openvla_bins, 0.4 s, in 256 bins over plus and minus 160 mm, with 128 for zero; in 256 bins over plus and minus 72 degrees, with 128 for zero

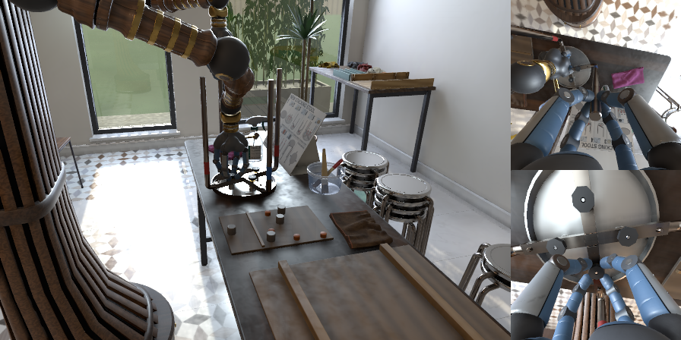R -95 16 1496, -2 92 40, -31 38 -87, 29, tips 0 -23 179, 25 0 180, 0 25 179, -24 0 179. L -140 -378 1506, -1 92 40, -94 -15 30, 14, tips 0 16 179, 17 0 179, 0 -18 180, -17 0 179. Base. Camera 685, 1 -92 -40

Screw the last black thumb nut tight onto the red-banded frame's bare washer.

128 128 128 128 186 153 11 128 141 118 108 129 113 128 110 114 146 128 114 128 128 128 128 128 128 0 128 128 128 128 128 128 128 128 128 128 128 128 128 128 128
